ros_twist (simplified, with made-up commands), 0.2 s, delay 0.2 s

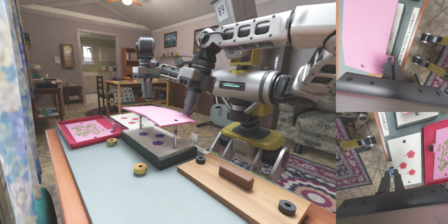R 359 -255 144, 0 0 -100, 100 1 0, 12. L 383 33 133, 23 -13 -97, -97 -3 -22, 4. Base. Camera 745 400 255, -59 -77 -24, -79 61 2

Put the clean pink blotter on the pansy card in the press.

right_twist: {linear: {x: 0.000, y: 0.000, z: 0.000}, angular: {x: 0.00, y: 0.00, z: 0.00}}
right_gripper: {position: 0.012}
left_twist: {linear: {x: 0.000, y: -0.003, z: -0.033}, angular: {x: 0.10, y: 0.03, z: 0.00}}
left_gripper: {position: 0.000}
cmd_vel: {linear: {x: 0.000, y: 0.000}, angular: {z: 0.00}}
